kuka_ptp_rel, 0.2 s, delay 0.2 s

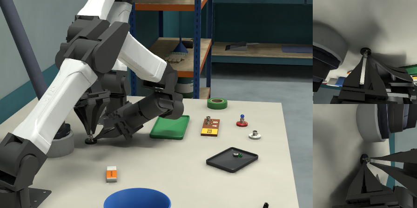R joints 66 50 76 75 36 -24, 88 72 15, -82 13 -55, -54 11 83, 0. L joints 93 -16 139 41 108 48, 69 73 33, 29 -29 -91, 68 73 -1, 10. Camera 569 -1094 517, -25 92 -31, 96 26 -1

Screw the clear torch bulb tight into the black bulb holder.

R: PTP_REL {A1 0.00, A2 0.00, A3 0.00, A4 -0.01, A5 0.09, A6 0.00}
L: PTP_REL {A1 -1.13, A2 -0.20, A3 0.14, A4 -0.48, A5 -3.33, A6 -7.06}
L: GRIP(24.6)
